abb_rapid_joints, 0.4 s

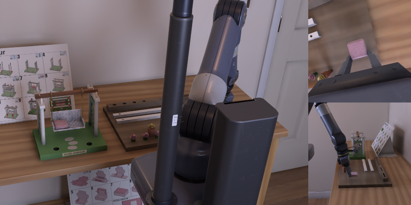R joints 40 52 91 23 26 -61, 460 -288 68, 27 0 -96, 1 -100 0, 49. Torso joints 567. Base. Camera -956 584 1021, 80 -34 -49, -35 -93 8
MoveAbsJ [40.3,51.9,91.4,23.2,26.4,-61.1], vmax, fine, tool0;
g_MoveTo 49.3;
Set_torso [567.4];
Set_base [0.0,0.0,0.0];

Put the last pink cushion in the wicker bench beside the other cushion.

MoveAbsJ [32.3,39.5,104.3,21.8,24.3,-52.0], vmax, fine, tool0;
g_MoveTo 46.3;
Set_base [0.1,-0.1,0.0];
